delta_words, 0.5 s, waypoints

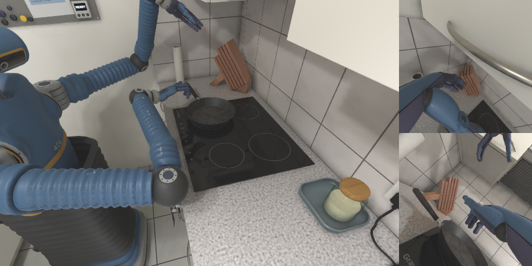R -106 537 905, 57 75 33, 67 -66 34, 0, tips 72 110 90, 22 80 120, 5 83 128, -13 77 122. L -17 202 1037, 74 59 -31, -16 -29 -94, 116, tips 15 27 139, 23 -111 142, 6 -111 142, -11 -111 137. Camera 634, -2 64 77, 100 3 0

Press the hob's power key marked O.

R left 28 down 27 near 75 tipnear 2 cw 2i500500500m500500500r500500500 L right 0 tipaway 0
